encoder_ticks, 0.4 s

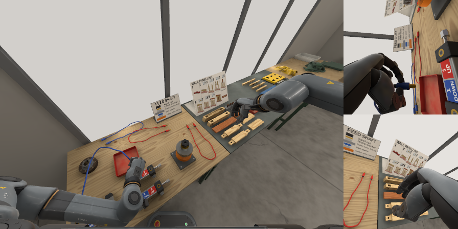R joints 14 102 -14 117 -100 52 -145, 503 -308 351, 0 0 -100, 100 0 0, 27, tips 17 25 124, 25 68 124, 6 69 125, -15 69 121. L joints 28 61 -103 124 -44 -95 74, 369 202 135, 48 60 -64, -87 43 -25, 2, tips 13 -30 108, 24 -52 110, 6 -45 63, -14 -43 56. Torso joints 791. Base. Camera 131 0 748, 70 0 -71, 0 -100 0
2211,3207,1885,3375,910,2645,402,27,17,25,124,25,68,124,6,69,125,-15,69,121,2367,2742,879,3461,1544,968,2887,2,13,-30,108,24,-52,110,6,-45,63,-14,-43,56,791,0,0,2048

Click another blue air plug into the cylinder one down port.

2211,3207,1885,3375,910,2645,401,27,17,25,123,25,69,124,6,69,125,-15,69,121,2360,2797,750,3394,1269,974,2867,0,19,-47,100,23,-35,97,6,-45,63,-13,-42,57,791,0,0,2048
